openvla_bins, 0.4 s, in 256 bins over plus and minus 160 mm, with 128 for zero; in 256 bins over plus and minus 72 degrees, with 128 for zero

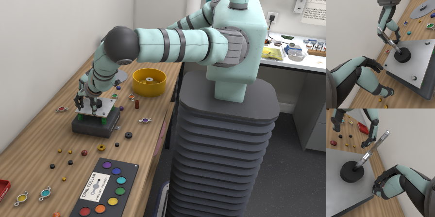R -314 -64 1292, -7 82 57, -91 18 -38, 8, tips 13 27 104, 20 48 105, 5 47 105. L -290 3 1164, -7 82 56, 84 36 -41, 54, tips 13 -5 105, 20 -72 106, 6 -73 106. Base. Camera 822, 7 -82 -57

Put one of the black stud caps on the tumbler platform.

128 131 129 128 128 128 0 128 128 128 128 128 128 128 128 128 110 191 100 127 140 136 96 128 120 128 128 134 128 128 134 128 128 128 128
